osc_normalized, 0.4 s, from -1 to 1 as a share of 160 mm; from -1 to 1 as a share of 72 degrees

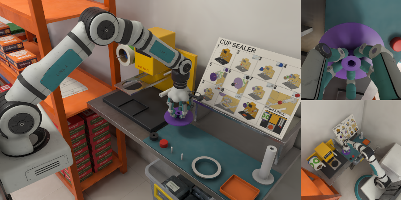R 706 -6 911, 5 3 -100, -83 56 -3, 29, tips 0 -22 146, 21 -7 146, 14 19 147, -13 19 147, -21 -7 147. Base. Camera 6 -747 1619, 50 68 -53, 81 -59 0

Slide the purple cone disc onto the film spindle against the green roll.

[-0.261, 0.306, 0.398, 0.072, -0.159, -0.033, 0.81, 0.000, 0.000, 0.000, 0.004, 0.007, 0.007, 0.000, 0.000, 0.000, -0.006, -0.002, 0.004, 0.000, 0.000, 0.000, 0.000, 0.000, 0.000]
